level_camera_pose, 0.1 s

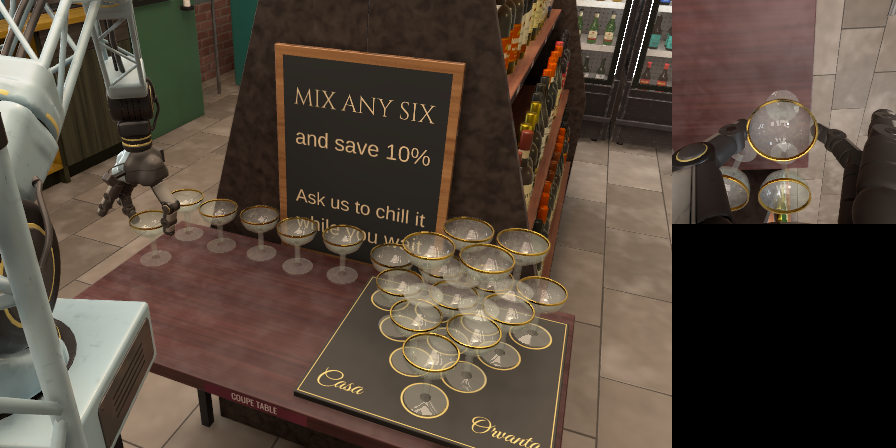R -411 631 1161, 0 100 1, -88 0 48, 79, tips 0 -56 176, 30 116 164, 0 47 178, -30 118 163. Base. Camera 721, 1 48 88, 100 -2 0
R397658540500600501412500548079t500500500i500500500m500500500r500500500 B500500500

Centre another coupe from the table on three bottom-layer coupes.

R398654540500600501412500548064t500513499i500493504m500482497r500492505
